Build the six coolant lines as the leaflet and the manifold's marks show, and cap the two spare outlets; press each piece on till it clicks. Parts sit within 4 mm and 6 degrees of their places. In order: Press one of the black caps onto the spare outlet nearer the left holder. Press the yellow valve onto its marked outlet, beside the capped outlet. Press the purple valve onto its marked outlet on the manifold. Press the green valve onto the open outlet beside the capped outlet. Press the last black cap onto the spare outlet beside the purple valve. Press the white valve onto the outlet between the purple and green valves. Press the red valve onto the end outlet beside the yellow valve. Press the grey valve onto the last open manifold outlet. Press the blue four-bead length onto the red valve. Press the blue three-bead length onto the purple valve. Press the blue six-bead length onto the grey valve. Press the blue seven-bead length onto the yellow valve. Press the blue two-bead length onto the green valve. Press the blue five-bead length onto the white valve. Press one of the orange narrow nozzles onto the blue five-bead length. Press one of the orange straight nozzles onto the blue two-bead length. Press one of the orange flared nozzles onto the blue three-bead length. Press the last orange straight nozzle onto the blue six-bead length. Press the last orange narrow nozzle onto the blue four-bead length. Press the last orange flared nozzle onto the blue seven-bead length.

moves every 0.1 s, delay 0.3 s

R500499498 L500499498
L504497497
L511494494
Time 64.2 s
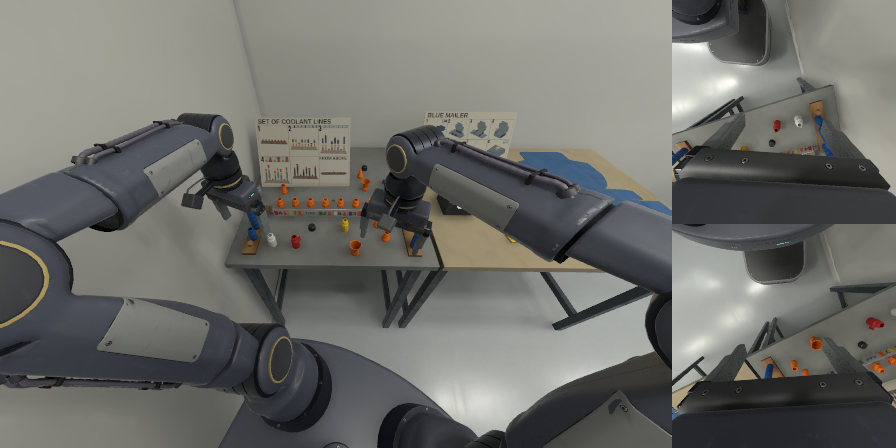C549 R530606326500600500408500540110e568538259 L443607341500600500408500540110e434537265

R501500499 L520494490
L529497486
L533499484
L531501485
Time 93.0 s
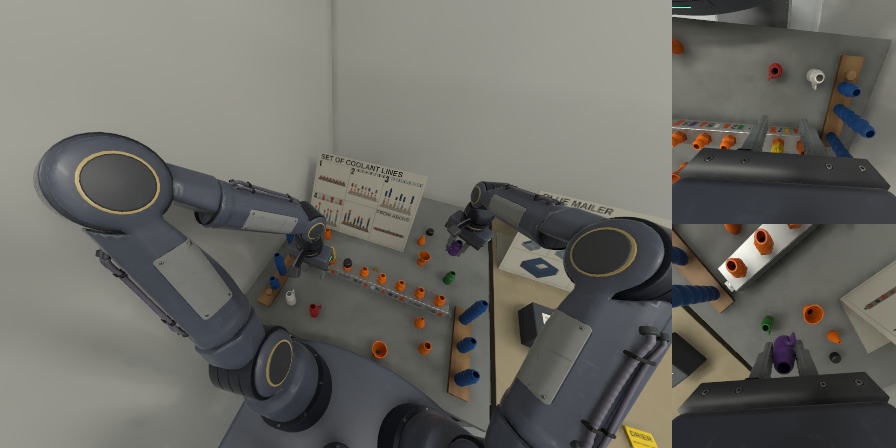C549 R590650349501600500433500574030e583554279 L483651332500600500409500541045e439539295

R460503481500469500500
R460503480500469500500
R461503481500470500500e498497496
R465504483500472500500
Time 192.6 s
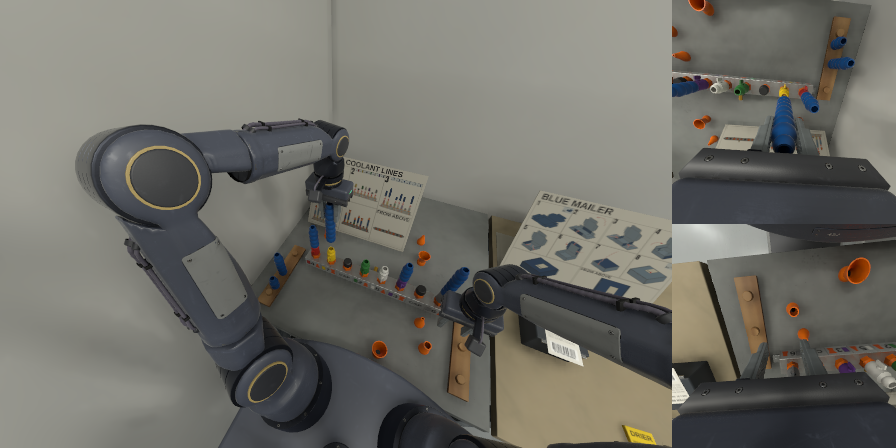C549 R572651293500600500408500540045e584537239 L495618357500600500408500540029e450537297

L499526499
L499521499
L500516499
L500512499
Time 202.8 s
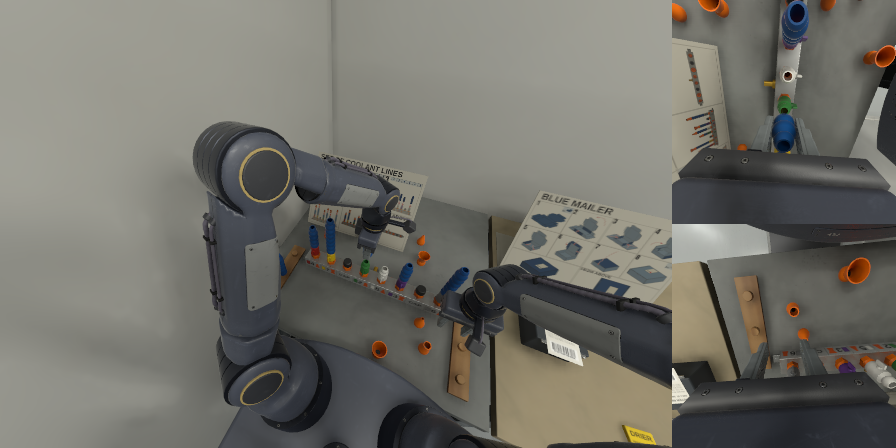C549 R572651293500600500408500540045e584537239 L524646344500600500460500408030e474541306

L499512499
L499510499
L499509499
L499513499
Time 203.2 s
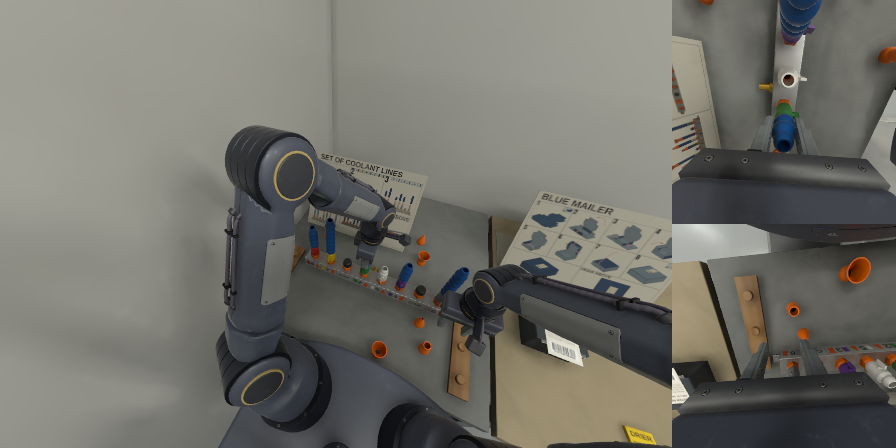C549 R572651293500600500408500540045e584537239 L524657344499600500460500408030e479544310

hold
hold
hold
L498508499500500500500
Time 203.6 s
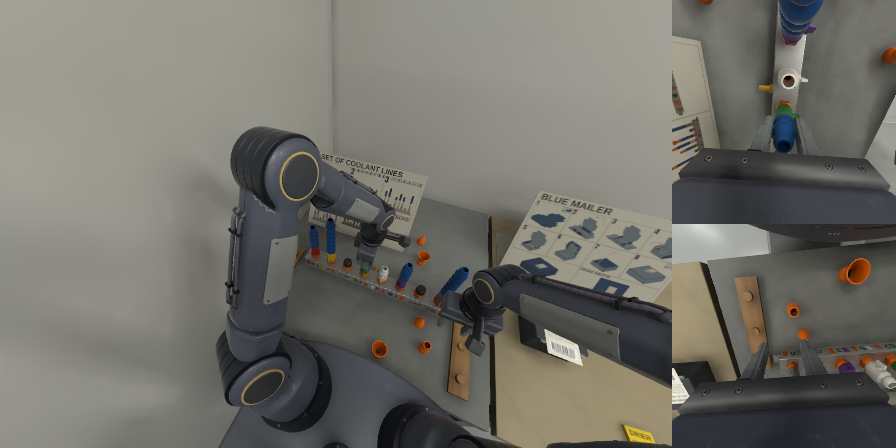C549 R572652293500600500408500540045e584537239 L524659345499600501460500408030e481544311

hold
hold
L498510499
L498512499
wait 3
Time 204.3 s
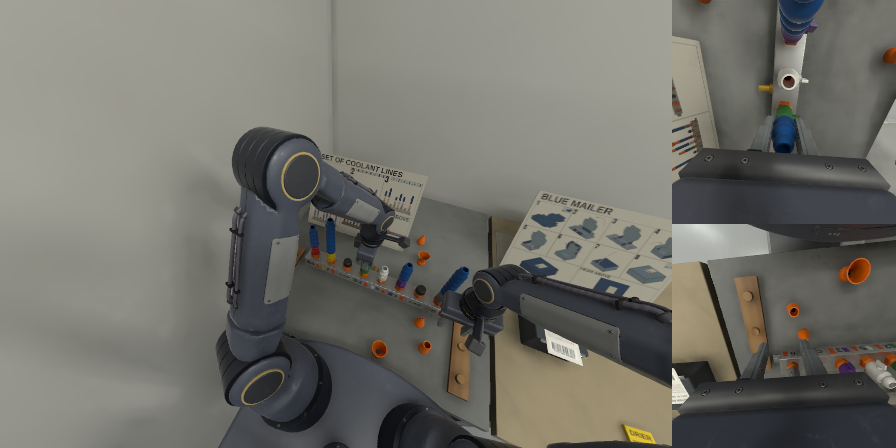C549 R572651293500600500408500540045e584537239 L524659345500600501460501408030e481544311

hold
hold
L499507499
L499505499500500500516
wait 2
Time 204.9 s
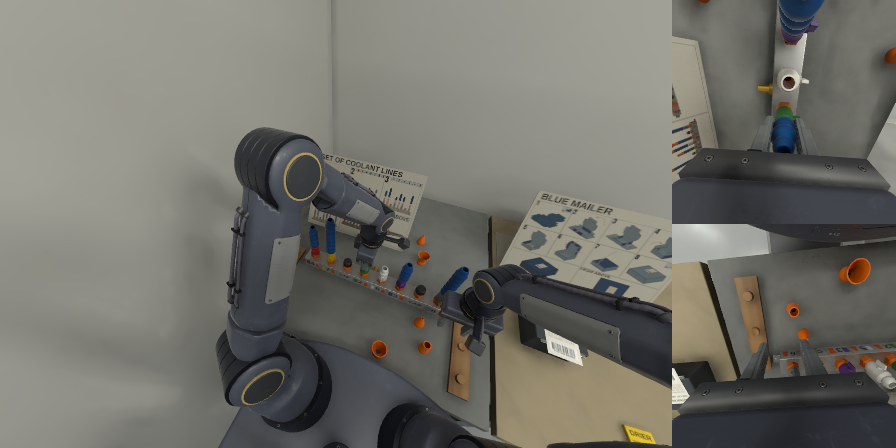C549 R572651293500600500408500540045e584537239 L524660345499600501460501408030e481545312

hold
hold
L499499499500500500500
hold
hold
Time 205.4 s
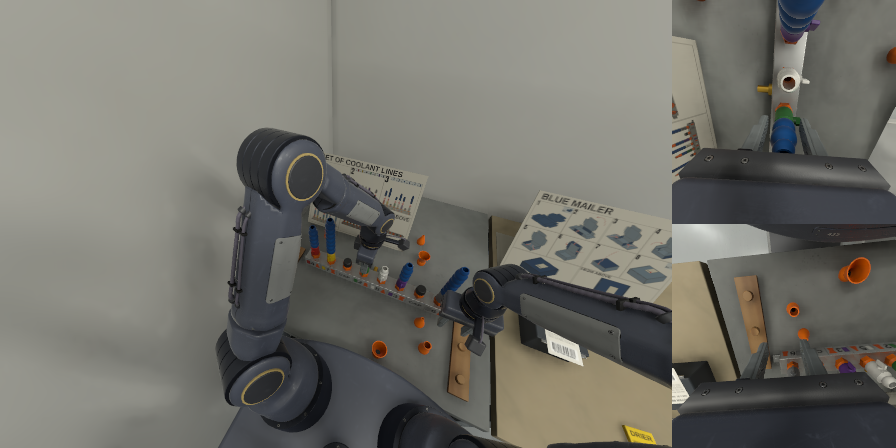C549 R572651293500600500408500540045e584537238 L524661344499600501460500408046e481545311

L500488499
L500474499
L499458498
L495449496500503500511
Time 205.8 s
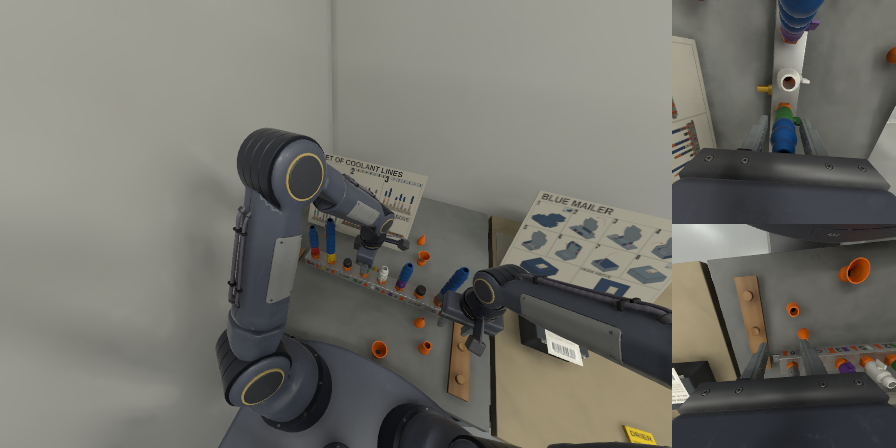C549 R572651293500600500408500540045e584537238 L524659344499600500460500408046e481544311

L483451490500509500500
L469461484500516500500
L457478480500522500500
L449494480500526501500
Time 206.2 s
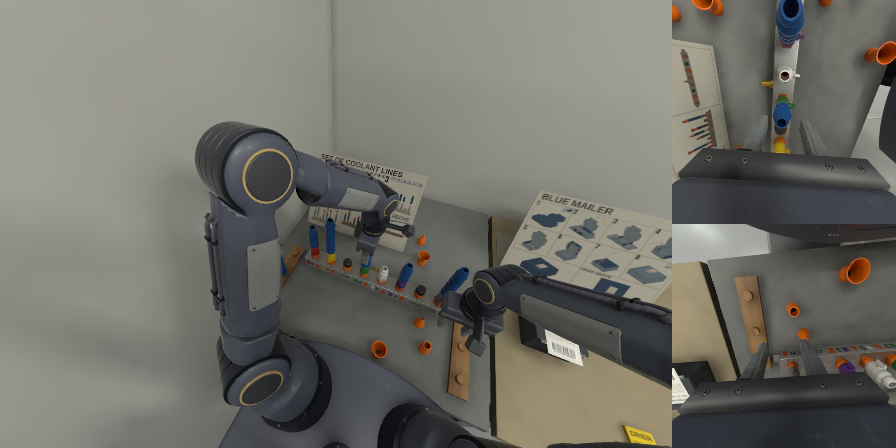C549 R572651293500600500408500540045e584537239 L521640342500600501455501411055e469538302

L446505484499527501500
L444511489499527500500
L444514495500527500500
L444514501500527500500
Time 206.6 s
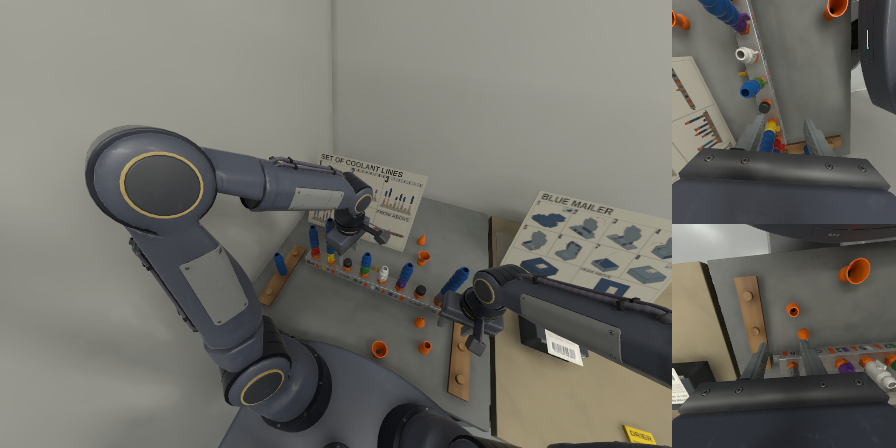C549 R572651293500600500408500540045e584537239 L501636335500600501426501432057e450535293

L446513509500526501500
L447514514500526501500
L448514521500527501500
L453514524500526501500
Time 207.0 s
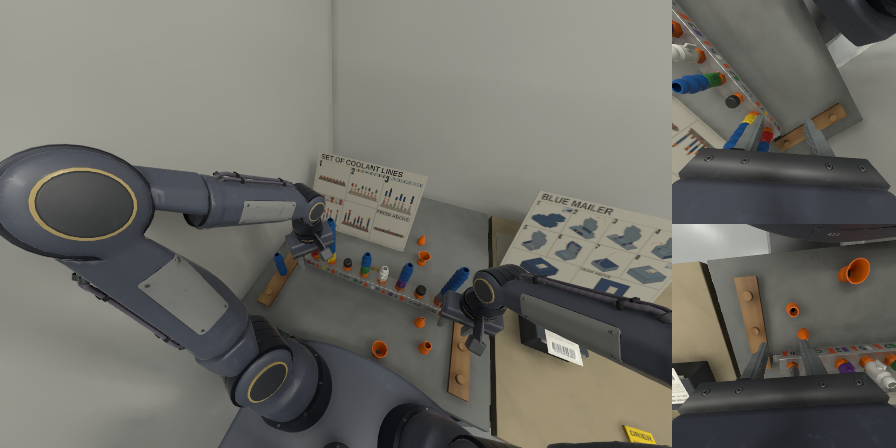C549 R572651293500600500408500540045e584537239 L478642336501600501406501465057e439536286

L459514525500523501500
L469513522501518500500
L479510516501513500500
L487508510500508501500
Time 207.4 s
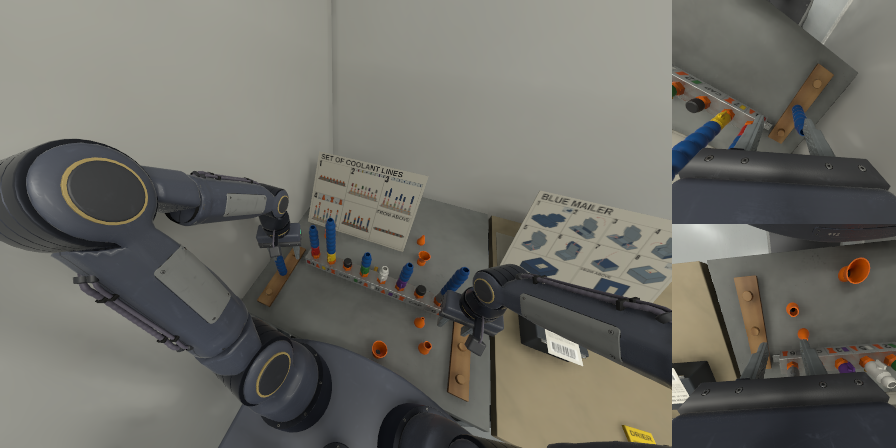C549 R572651293500600500408500540045e584537239 L458648345500600500400500502057e440537290

L495504504500504501500
hold
hold
hold
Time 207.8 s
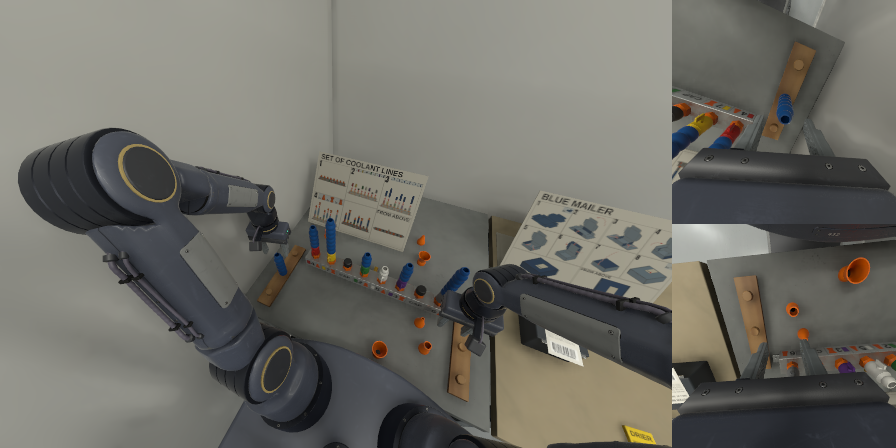C549 R572651293500600500408500540045e584537239 L451652350500600500401500515057e442538295

L499508499
L498517499
L499526499
L500530499
L500528499
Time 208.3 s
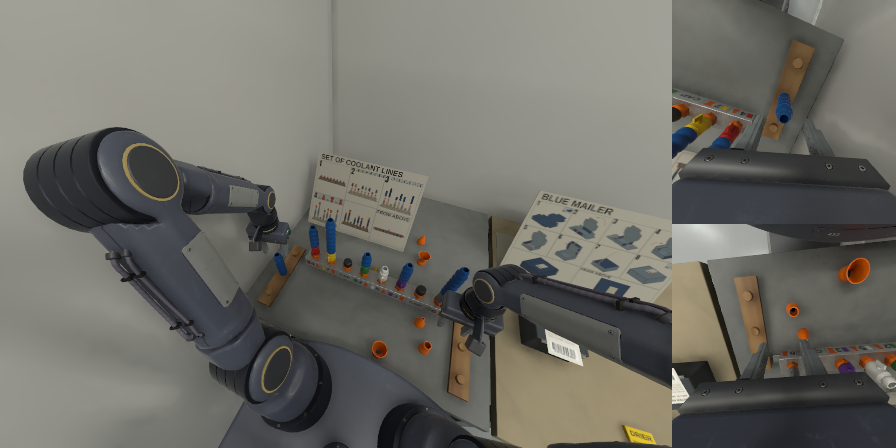C549 R572651293500600500408500540045e584537239 L451654350500600500401500516057e443539298

L500522499501500500460
L500514499501500500460
L500507499500500500460
L500502499
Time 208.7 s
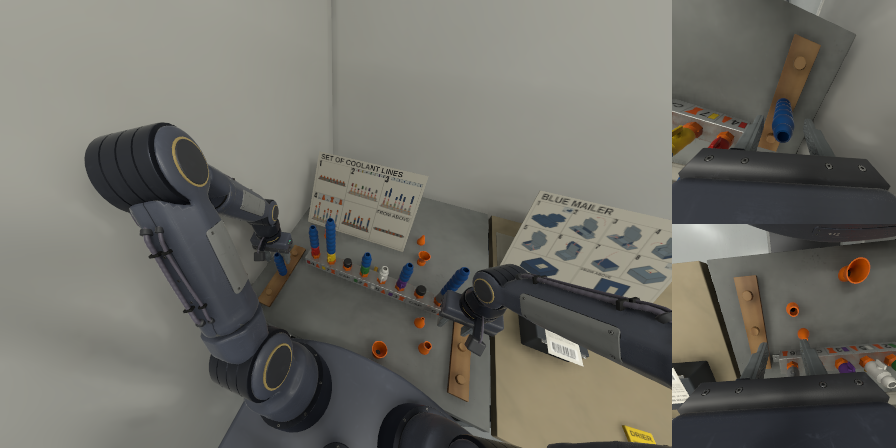C549 R572651293500600500408500540045e584537239 L451666350500600500401500516057e446542308

L500500499500500500460
L500499499500500500469
hold
hold
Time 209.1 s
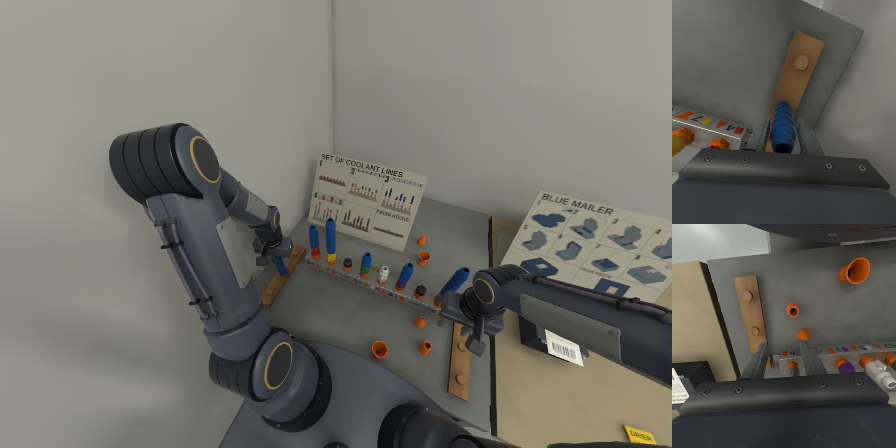C549 R572651293500600500408500540045e584537239 L451669350500600500401500516029e446543310

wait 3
L500488499
L501475499
L506462498
L514454497500501500500
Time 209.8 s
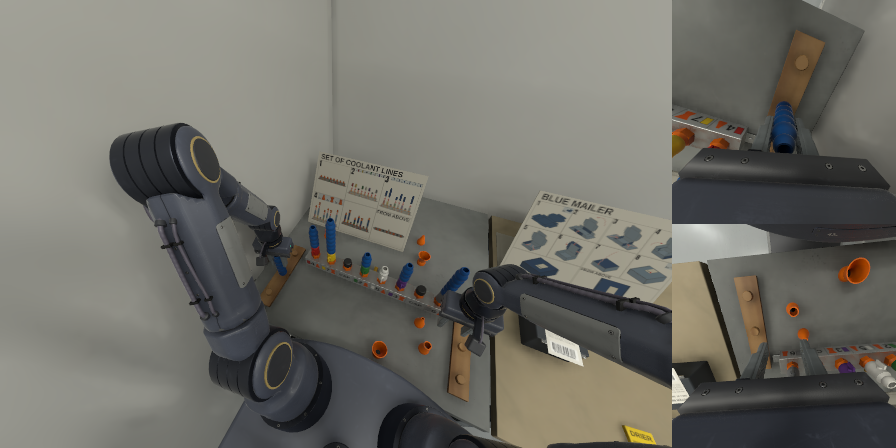C549 R572651293500600500408500540045e584537238 L451668350500600500401500516029e446543308

L526455495500502500500
L536460494500503500500
L542466493500504500500
L545471493500504499500
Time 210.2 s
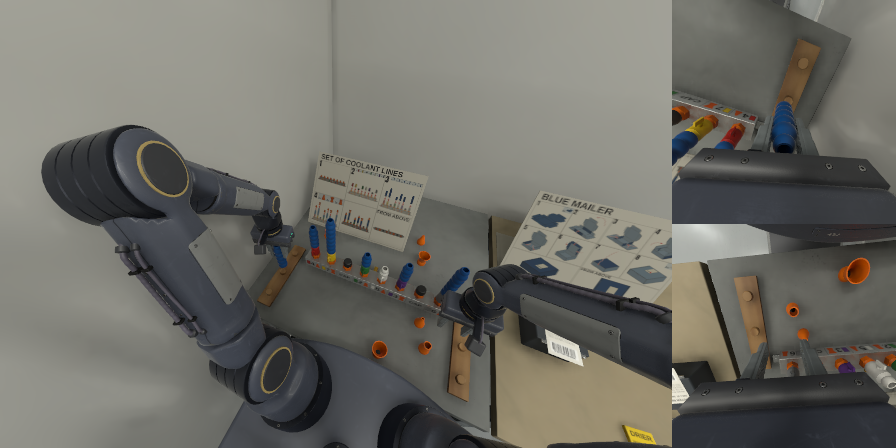C549 R572651293500600500408500540045e584537239 L457650350500600500401500517029e442537294

L546473492500504499500
L547475492500504500500
L548475492500504500500
L548475492499504500500
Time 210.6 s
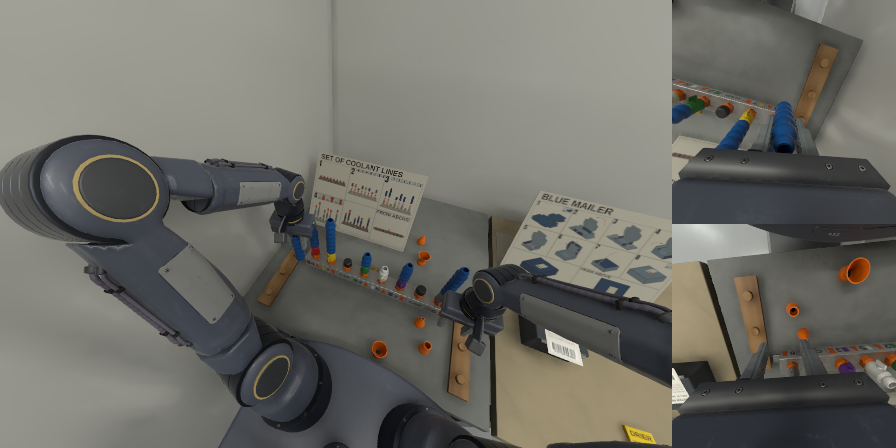C549 R572651293500600500408500540045e584537239 L476637347500600501403500523029e442536289

L547475492499504499500
L547476492500505499500
L547476492500505499500
L548475492500504500500
